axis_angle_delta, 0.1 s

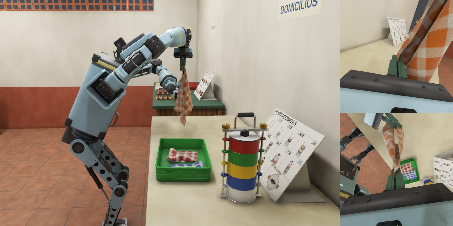R 495 -80 428, -8 -26 -96, 96 -29 0, 2. L 551 -25 223, 44 -88 -18, -90 -44 -1, 2. Base. Camera 264 -1730 580, 9 96 -25, 100 -9 0

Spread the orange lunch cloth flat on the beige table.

right position: 0.7 -0.3 -0.1; rotation: 0.41 -0.41 0.82 1.2; gripper: 0.0
left position: 1.0 0.7 0.6; rotation: 0.98 0.14 -0.14 3.6; gripper: 0.0
base: 0.0 0.0 0.0
